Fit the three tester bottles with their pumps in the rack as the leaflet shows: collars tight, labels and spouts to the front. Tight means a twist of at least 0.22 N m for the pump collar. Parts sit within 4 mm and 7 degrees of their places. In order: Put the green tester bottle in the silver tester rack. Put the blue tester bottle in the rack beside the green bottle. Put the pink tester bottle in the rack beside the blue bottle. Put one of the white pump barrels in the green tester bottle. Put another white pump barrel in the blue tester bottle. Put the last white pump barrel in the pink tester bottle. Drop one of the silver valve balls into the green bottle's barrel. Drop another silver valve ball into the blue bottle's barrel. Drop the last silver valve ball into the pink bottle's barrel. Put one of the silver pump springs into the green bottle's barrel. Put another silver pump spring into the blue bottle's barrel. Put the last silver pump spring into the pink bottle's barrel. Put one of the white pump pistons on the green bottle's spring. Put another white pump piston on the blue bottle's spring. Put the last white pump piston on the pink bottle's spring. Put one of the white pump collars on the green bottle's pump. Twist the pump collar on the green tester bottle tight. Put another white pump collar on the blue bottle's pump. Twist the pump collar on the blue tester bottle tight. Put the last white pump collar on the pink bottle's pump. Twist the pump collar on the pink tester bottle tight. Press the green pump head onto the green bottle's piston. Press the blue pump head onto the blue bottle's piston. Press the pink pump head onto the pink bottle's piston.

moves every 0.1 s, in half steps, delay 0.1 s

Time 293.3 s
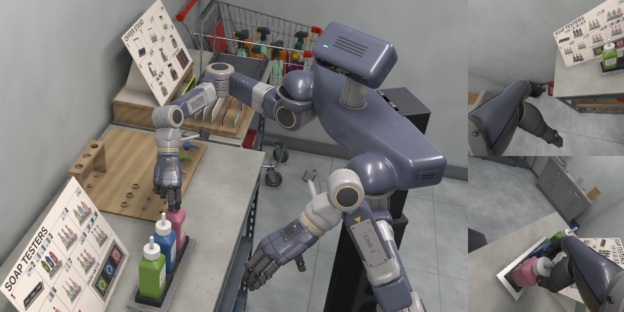C535 R476767583500600501502501400035t514520624i523570625m506569625r490542556l478542551e505718678 L538720473500600500595500530096t515512623i521394624m504394625r487393622l472396602e603729454

R502500501498570501500
R502502501498568501500e504462499
R502502501499568498500e490492486
R502500501499570498500
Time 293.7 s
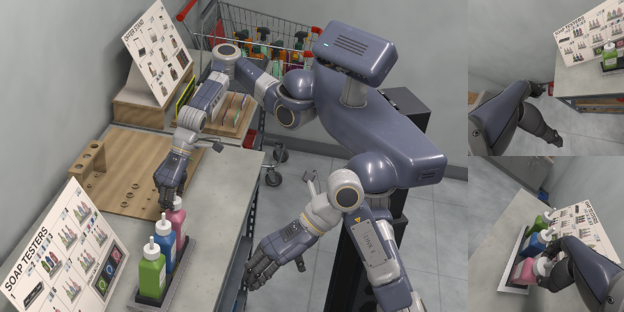C535 R476767583499600500449500414034t514520624i523570625m506569625r490542556l478542551e508705681 L538721473500600500595500530096t515512623i521394624m504394625r487393622l472396602e603730454

R501502502500576500500
R501502502500584500500
R501500502500592500500e442502425
R501502502500598500500
